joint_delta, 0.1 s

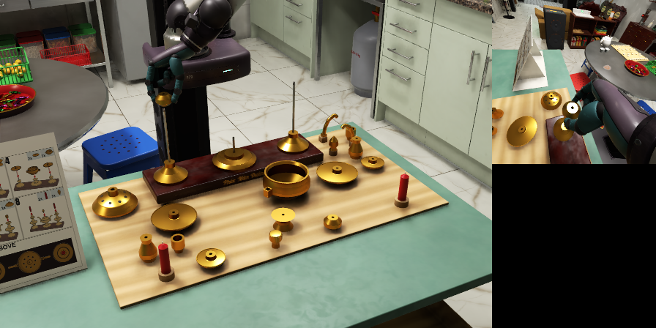R joints -61 54 -90 120 17 44 101, 414 -174 261, 35 -24 -90, -56 -83 0, 22, tips 15 20 124, 14 70 125, 7 45 62, -10 43 56, -22 42 51. Torso joints 726. Base. Camera 1672 -467 809, -80 32 -50, 39 92 -3

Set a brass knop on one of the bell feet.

R505500504502502494499485t501513498i503487496m500499501r500500500l500500500 B500500500
